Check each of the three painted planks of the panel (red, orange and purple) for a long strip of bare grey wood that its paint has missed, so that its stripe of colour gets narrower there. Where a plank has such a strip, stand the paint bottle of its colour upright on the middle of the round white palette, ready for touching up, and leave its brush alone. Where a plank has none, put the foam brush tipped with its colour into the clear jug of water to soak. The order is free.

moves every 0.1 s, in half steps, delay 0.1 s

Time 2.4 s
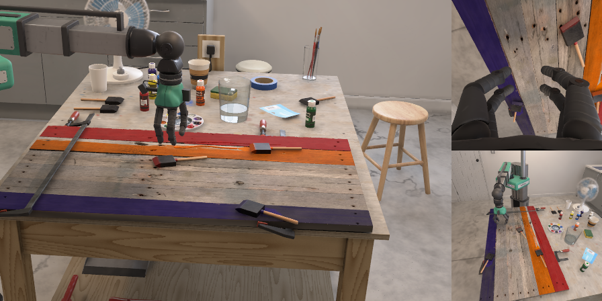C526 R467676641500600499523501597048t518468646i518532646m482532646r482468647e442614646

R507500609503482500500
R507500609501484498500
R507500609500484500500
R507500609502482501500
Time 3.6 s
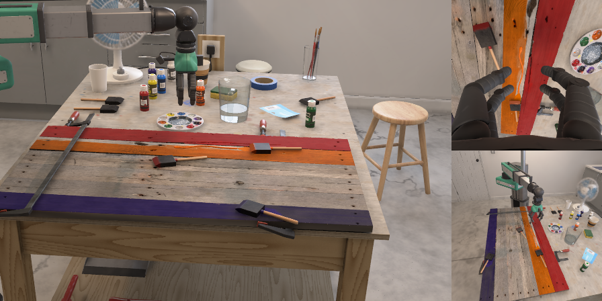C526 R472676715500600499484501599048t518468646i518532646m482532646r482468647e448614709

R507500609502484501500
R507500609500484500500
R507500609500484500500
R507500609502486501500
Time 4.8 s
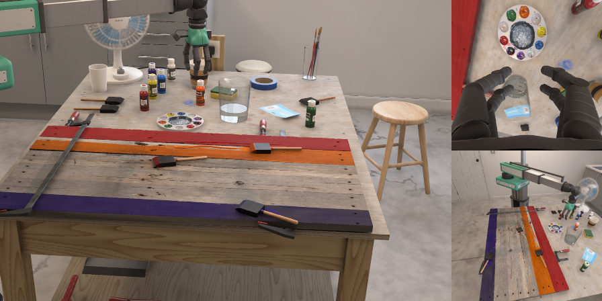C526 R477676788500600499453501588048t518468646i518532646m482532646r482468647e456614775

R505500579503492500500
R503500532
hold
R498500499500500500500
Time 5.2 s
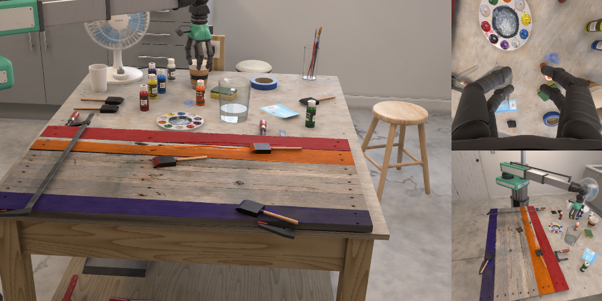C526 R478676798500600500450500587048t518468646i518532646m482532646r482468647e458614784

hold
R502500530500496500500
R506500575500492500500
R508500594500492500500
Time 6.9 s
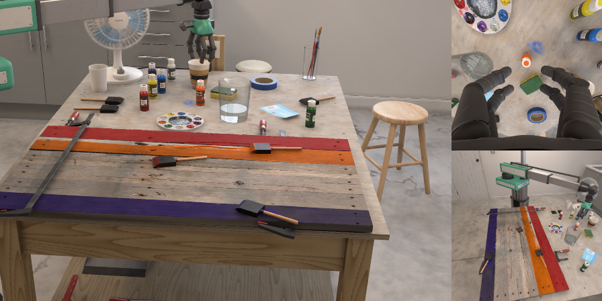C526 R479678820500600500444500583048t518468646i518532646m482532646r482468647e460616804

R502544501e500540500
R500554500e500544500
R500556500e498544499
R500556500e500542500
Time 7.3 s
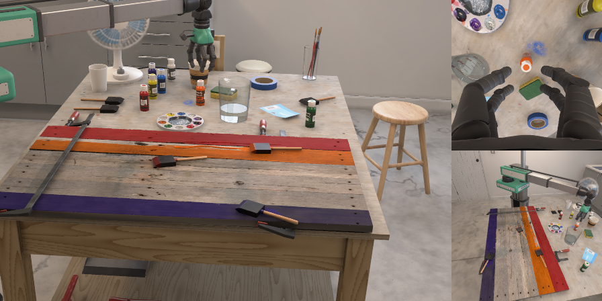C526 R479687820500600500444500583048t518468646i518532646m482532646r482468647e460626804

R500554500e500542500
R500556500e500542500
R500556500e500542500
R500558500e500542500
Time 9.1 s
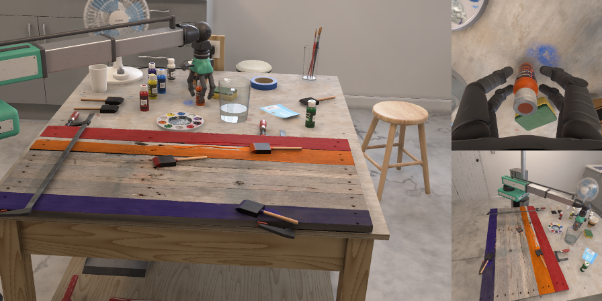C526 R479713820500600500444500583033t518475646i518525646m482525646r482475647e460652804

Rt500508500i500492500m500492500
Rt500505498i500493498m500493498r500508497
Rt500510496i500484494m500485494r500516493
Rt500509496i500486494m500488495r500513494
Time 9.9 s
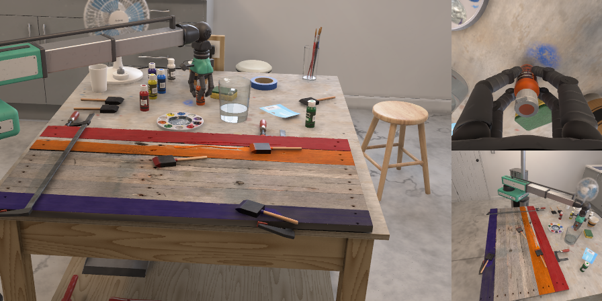C526 R479713820500600500444500583014t519485646i518515646m482510644r482491644e460652804

Rt499512495i500481492m500490496r500510496
R500498500
R500488500m500492497e500488500
R500472500e500472500
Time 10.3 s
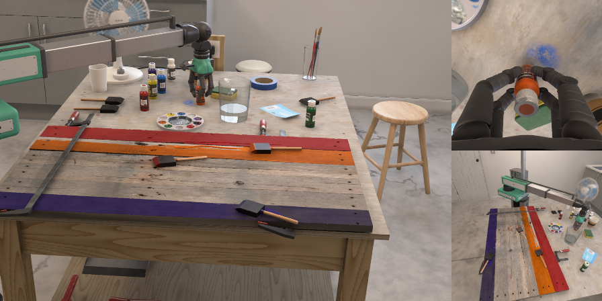C526 R479713820500600500444500583013t519486646i518515646m482509644r482492644e460651804

R500456500e500462500
R500450500t500513495r500506498e500456500
R500450500m500496499r500504499e498456499
R500458500e498458499
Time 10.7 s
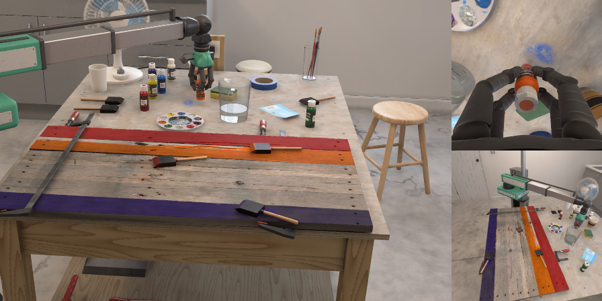C526 R479704820500600500444500583013t519485646i518515646m482505643r482495643e460641804

R500472500t499514494i500480491m500496499r500505498e498474499
R500492500t499517492i500476489m500492496r500509495e498492499
Rt498518491i500473487m500490495r500512494
hold
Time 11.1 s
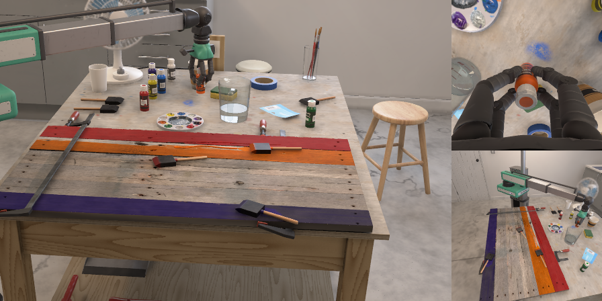C526 R479699820500600500444500583013t520486646i518515646m482505643r482494643e460638804

Rt498517492i500475488
Rr501511494
R497500488500502500500
R488500466
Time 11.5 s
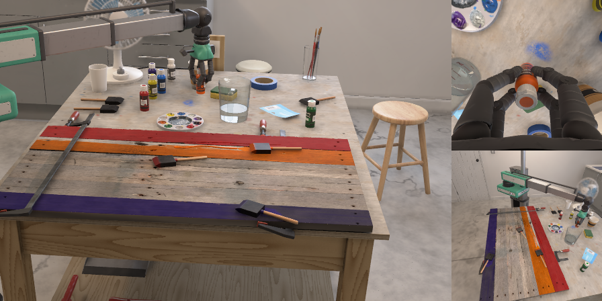C526 R479700819500600500444500583013t519486646i518515646m482505643r482495643e460638803

R481500440500504500500
R472500415500506500500
R467500402500508500500t499512495i501482493m501499500r501503499
R466500396500508500500m501499500r501503499
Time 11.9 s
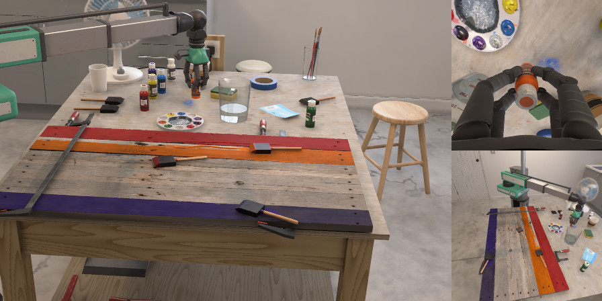C526 R473700802500600500448500585013t519486646i518515646m482505643r482495643e453638787

R467500399500508500500i501481492m501499500r501503499
R467500399500510500500t499513494i501480491m501498499r501503499
R469500406500508500500
R475500421499506502500
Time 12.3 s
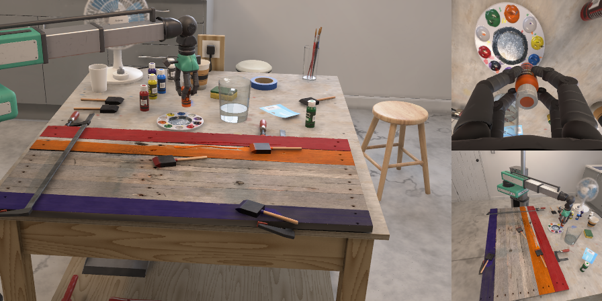C526 R466700779500600501454499589013t519486646i518515646m482506644r482494644e445638766

R481500445497506500500
R492500471
R499500489i501480491m501498499r501503498
R500500497t498514494i501480491m501498499r501503498
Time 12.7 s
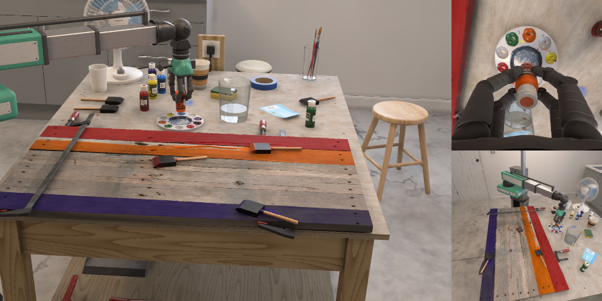C526 R464700771500600500456500590013t519486646i518515646m482506643r482494644e442638759

Ri501479491m501498500r501503499
Ri501479491m501498500r501503499
Ri501479491m501498499r501503499
R497500498i501480491m502498499r502503499
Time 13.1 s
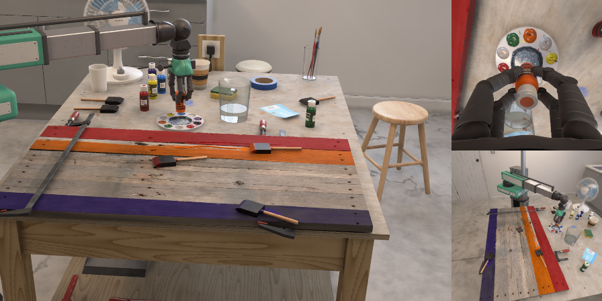C526 R463700771500600500456500590013t519486646i518515646m482506644r482494644e442638759

R493500492i501480491m502498499r502503499
R492500491i502479491m502498499r502502499
Ri502479490m502498499r502502498
Ri502479490m502498499r502502498
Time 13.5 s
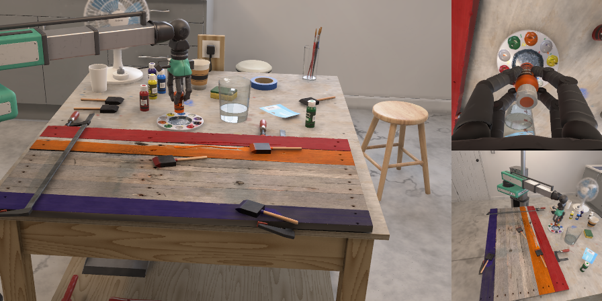C526 R462700770500600500456500590013t519486646i518515646m482506644r482494644e441638757

Ri502479491m502498500r502502499
Rt499513494i502480491m502499500r502503500
R500504500i502480491m502499500r502503500
R500518500t499514493i502480490m502499499r502502499e500518497
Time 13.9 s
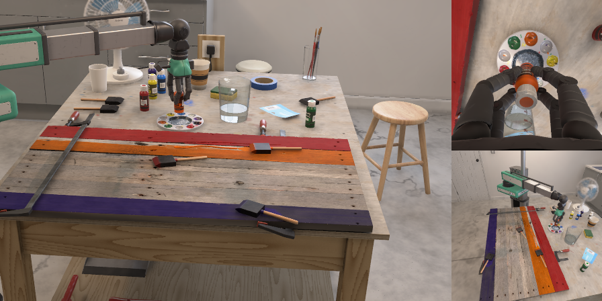C526 R462700770500600500456500590013t519486646i518515646m482506644r482494644e441638757

R500534500i502479490m502499499r502502498e500534497
R500546500i502479490m502499499r502502498e500542497
R500550500i502480491m502499500r502502499e501544498
R500546500i502480490m502499500r502502499e501544498
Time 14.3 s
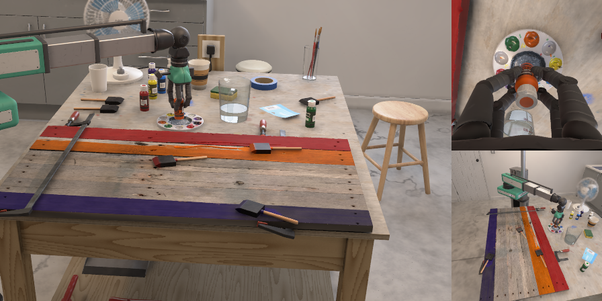C526 R462709770500600500456500590013t519486646i518515646m482506643r482494643e441647757

R500534500i502479490m502499500r502502499e501534498
R500516500t499511496i500483494m500492496r500508496e498516499
Rt499512496i500481494m500490495r500510496
Rt499514495i500478492m500488494r500513494
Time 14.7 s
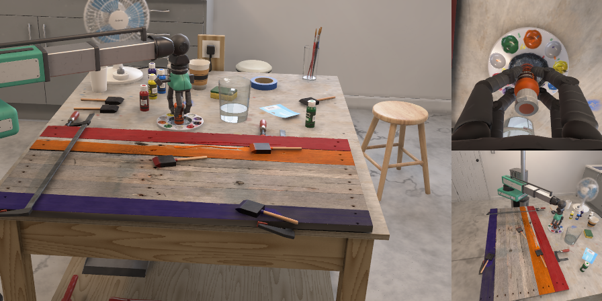C526 R462712770500600499456500590012t520487645i518515644m482505642r482495642e441651758

Rt499516494i500476491m500486493r500515493
hold
Rt499514495i500480493r500514494
Rt499505500i500487498m500497500r500504500
Rt499482507i500512507m500522509r500483507
Rt499455506i500540508m500552509r500456510
Rt499449502i500554502m500558506r500437505
Rt499462496i500541497m500543498r500449498
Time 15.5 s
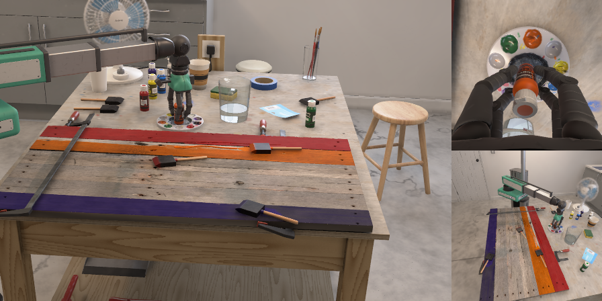C526 R462713770500600499456500590064t519457652i518537653m482536652r482469651e441652757

Rt499480495i500527494m500527494r500469494
Rt500490497r500486496
hold
Rt500497499i500502499
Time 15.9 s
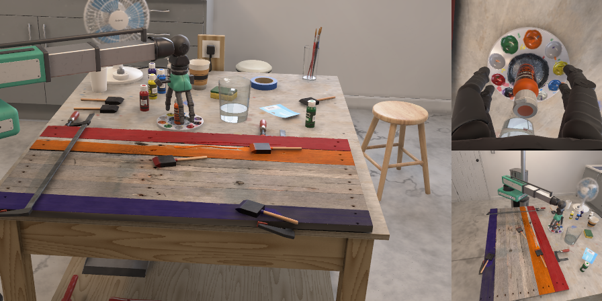C526 R462713770500600500456500590126t519428647i518573647m482572647r482427647e441652757

Rt500497499
Rt500499500
R500494500e500494497
R500478500t500502500e500478497
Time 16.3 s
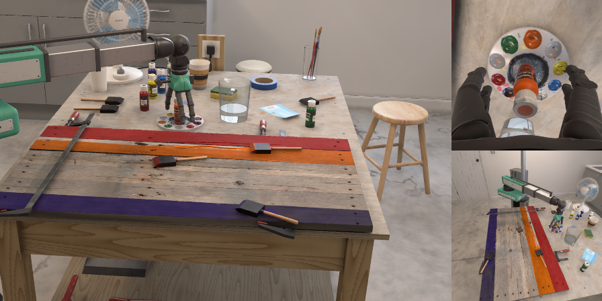C526 R462713770500600500456500590126t519425647i518574647m482573647r482426647e441651757

R500462500t500501500e498464499
R500450500e498456499
R500444500e498456499
R500444500e498456499
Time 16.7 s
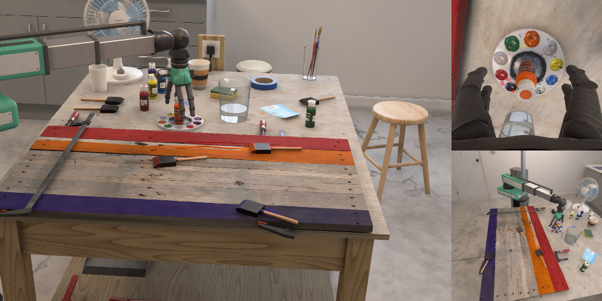C526 R462705770500600500456500590126t519426647i518574647m482573647r482426647e441642757

R499444502e498458499
R499448502e498458499
R500460500e500460497
Re500478497
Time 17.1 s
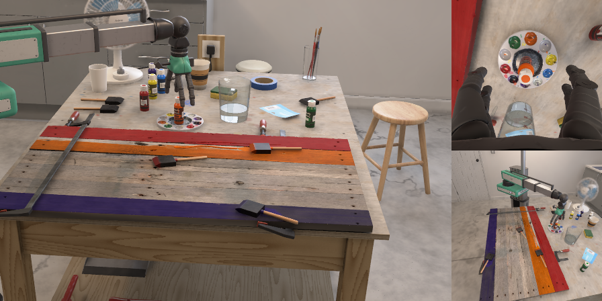C526 R462695770500600500456500590126t519426647i518574647m482573647r482426647e441632757

R500496500
hold
hold
R504500485500518500500t500504500i500496500m500496500r500505500
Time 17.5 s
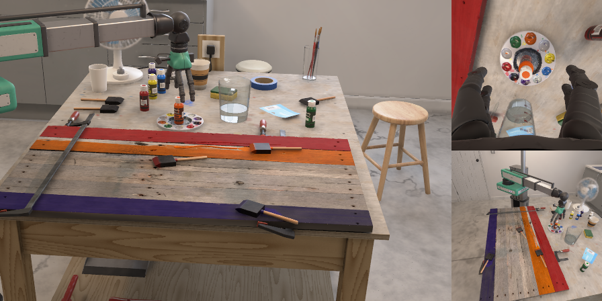C526 R462693770500600499456500590126t519426647i518574647m482573647r482426647e441632757

R508500466500536500500t500512500i500488500m500488500r500512500
R513500447502554501500t500512500r500511500
R514500435500568500500t500510499i500490499m500490499r500511499
R516500429500574500500t500506500i500490500m500490500r500511500
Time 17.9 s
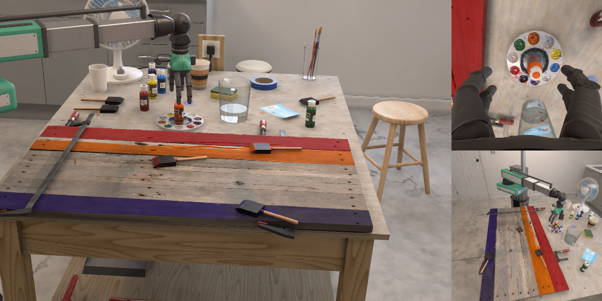C526 R464693761500600500487500599108t519438647i518562647m482562647r482437647e443632748

R516500429500576500500t500505500i500489500m500489500r500511500
R516500429500576500500t500505500i500488500m500488500r500512500
R516500429498576499500t500506500i500489500m500489499r500511499
R516500429498576499500t500507500i500489495m500489494r500511494
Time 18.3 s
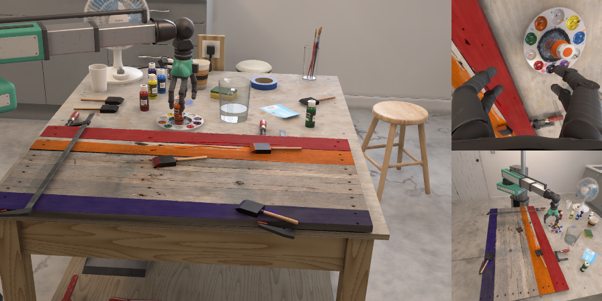C526 R468693746500600500543500590088t519445647i518549647m482549647r482451647e445632734

R516500429500576500500t500508500i500488490m500488489r500512489
R516500429500576500500t500509499i500487485m500487486r500513486
R516500429500576500500t500509495i500489488m500489489r500511489
R516500429500576500500t500509491i500490493m500490494r500510494
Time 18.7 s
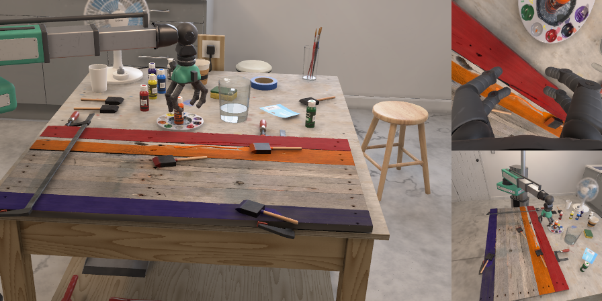C526 R471693730500600500586500551062t519455646i518533635m482533634r482467634e448632720

R516500429500576500500t500510488i500490498m500491498r500509498
R516500429498576499500t500512489i500494500m500494500r500506500
R515500431497576500500t500510493i500495500m500495500r500505500
R517500432499576502500t500508496i500496500m500496500r500504500
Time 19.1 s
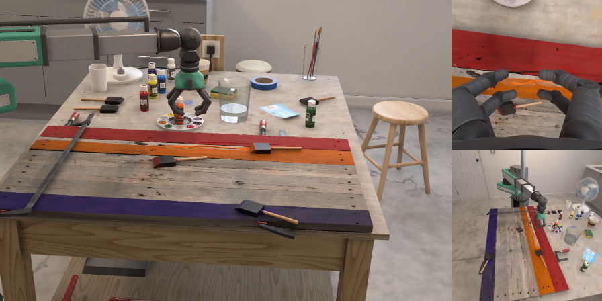C526 R475693714500600500600500495038t519469633i518523631m482523631r482477631e451632706

R518500431500576500500t500507499
R516500429500576500500t500506500
R515500431498574499500
R516500429498574499500t500499500i500499500m500499500r500501500
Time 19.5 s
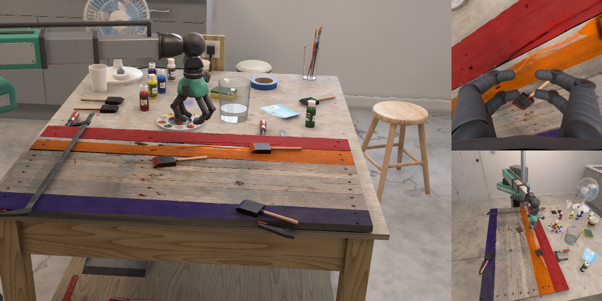C526 R478693698500600500580501440026t519478631i518520631m482520631r482480631e454632693

R515500431500574500500t500502498i500495498m500494498r500506498
R513500440500566500500t500502500i500500499m500499500r500501500
R511500453500552500500t500504499i500496498m500496498r500504498
R506500472498532499500t500501501i500502501m500503501r500497501
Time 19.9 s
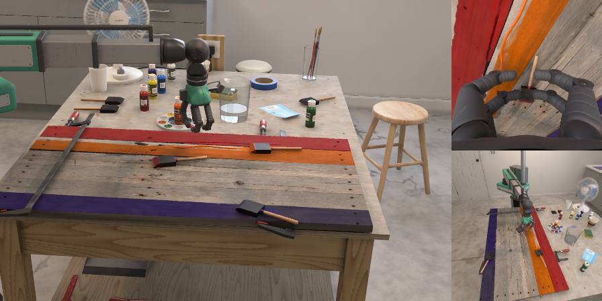C526 R481693684500600501540501408022t519480630i518518630m482517630r482483630e457632681

R504500488498514499500
R502500497500504500500m500503501
hold
hold
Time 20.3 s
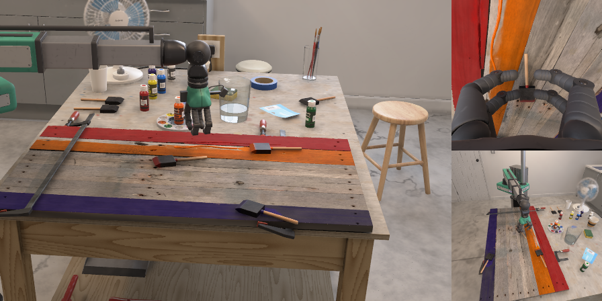C526 R482693681500600500530500404022t519480631i518519631m482519631r482481631e457632679

R499500502
hold
hold
R502500504500502500500
R502500507
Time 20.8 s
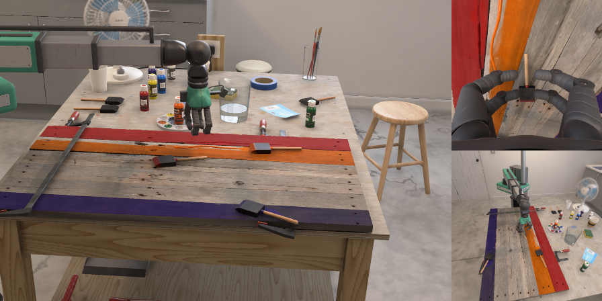C526 R482693682500600500529500404023t519480631i518519631m482519631r482481631e457632680

hold
hold
R500500500
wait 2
R500508500e502508501
R500522500e502522501
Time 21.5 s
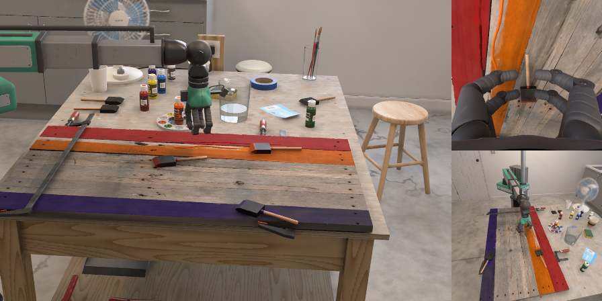C526 R483694682500600500529500404023t519480631i518519631m482519631r482481631e458632680

R500538500e502536501
R500550500e502542501
R500558500e502544501
R500556500e502544501
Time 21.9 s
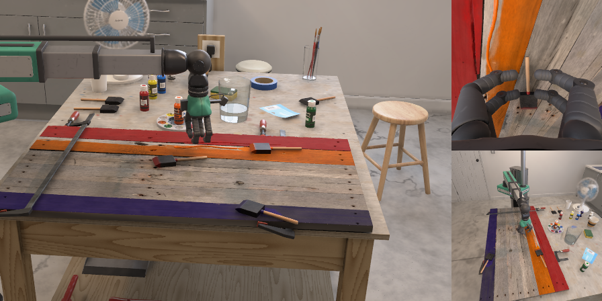C526 R483703682500600500529500404023t519480631i518519631m482519631r482481631e457641680

R500556500e502542501
R500556500e502542501
R500556500e502542501
R500554500e502542501
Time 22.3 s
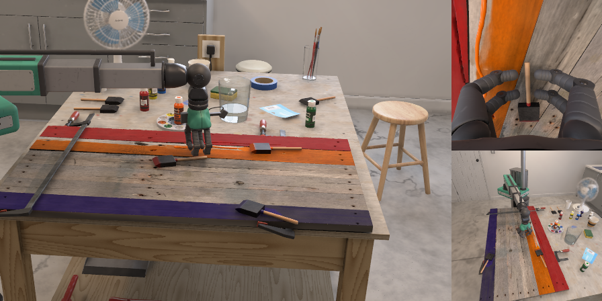C526 R483713682500600500529500404023t519480631i518519631m482519631r482481631e457651680

R500544500e502542501
R500528500e502528501
hold
R506506499500500500500t500497504i500501502m500501502r500497504
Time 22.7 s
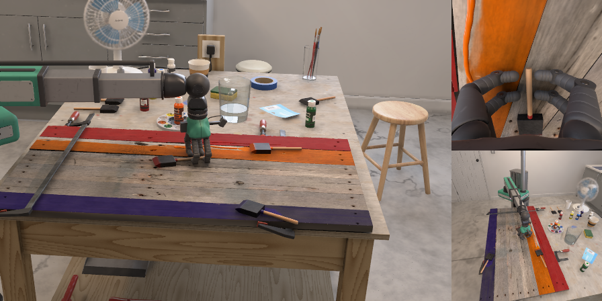C526 R482718683501600501529501404021t519482627i518519628m482520628r482482626e458657680

Rt500497506i500502503m500501504r500497506
Rr500496506
Rt500496506i500502503r500496507
Rt500495507i500502504m500502505r500495508
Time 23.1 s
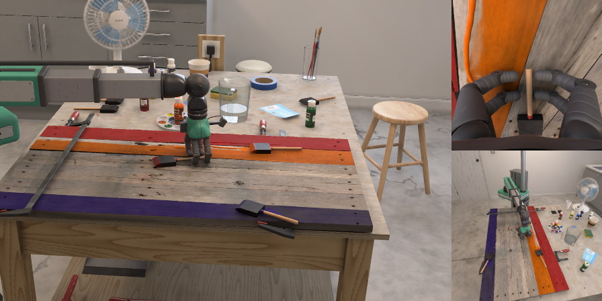C526 R482718683501600502529502404021t519482627i518519629m482520629r482482627e458657680

Rt500502505i500497503m500498503r500500505
Rt500502503i500497502m500497502r500501504
Ri500496501r500502503
Ri500496501m500497502r500502503
Rt500501503m500497502
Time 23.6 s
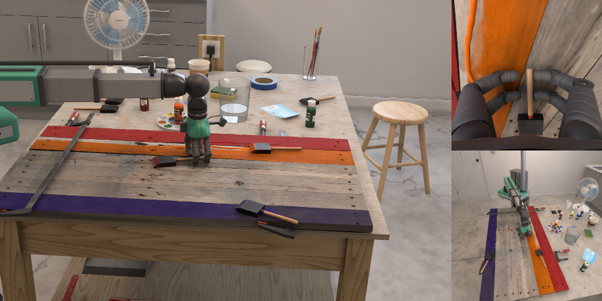C526 R482718683501600502529502404017t519483628i518517629m482518629r482483627e458657680

Rt500498503i500497502m500500502r500499504
Rt500496503i500497502m500502502r500497504
Ri500497502
Ri500497502r500496504
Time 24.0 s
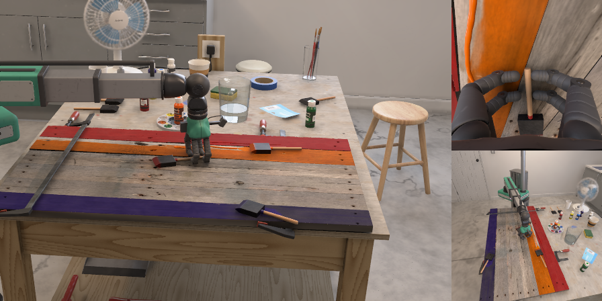C526 R482718683501600502529502404015t518483627i518514628m482517628r482483627e458657680

Rr500496504
Ri500498502
Ri500498502
hold
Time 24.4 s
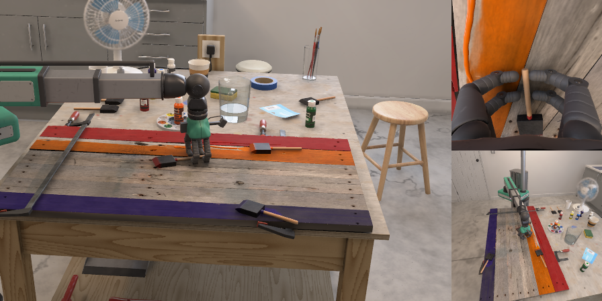C526 R482718683501600502529502404013t518482627i518511628m482516628r482482626e458657680

Ri500498502
Ri500498502
Rr500496504
Rt500499504i500502502m500503503
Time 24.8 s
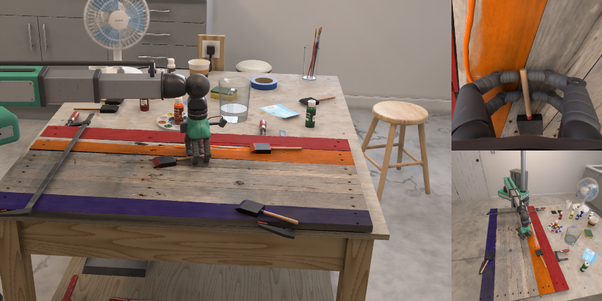C526 R482718683501600502529502404010t518482627i518508628m482516627r482482626e458657680

Rt500504501i500495498m500494499r500504501
Rt500510498i500487492m500486494r500513496
Rt500514495i500480486m500479488r500520491
Rt500512497i500483488m500484491r500516493
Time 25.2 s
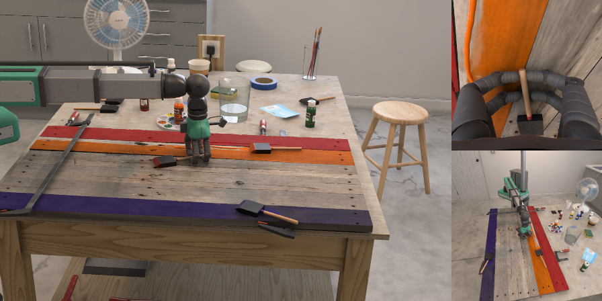C526 R483718683501600502529502404004t518485625i518505626m482509625r482488625e457657680

Rt500513498i500482489m500486493r500515494
Rt500512497
hold
hold
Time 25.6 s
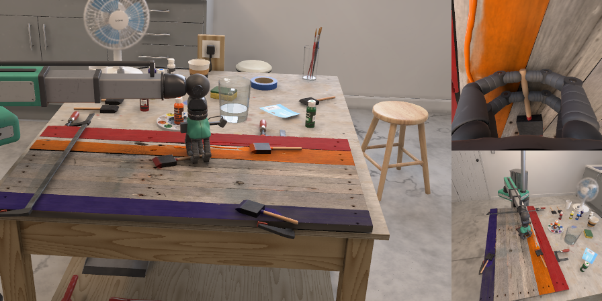C526 R483718683501600502529502404003t518486626i518505627m482508626r482489625e457657680

R504498495
R504486495e504484501
R502470497e504468501
R500452500t500512493i500480485m500485490r500515491e503460502
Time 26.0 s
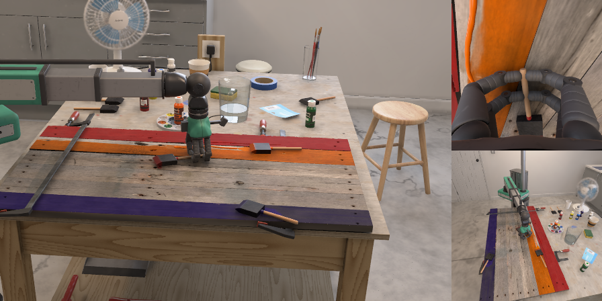C526 R483715683501600501529501404002t518487628i518506628m482508627r482489626e457654680

R500446500e503456502
R500444500e502456501
R500448500e502456501
R500460500e502460501
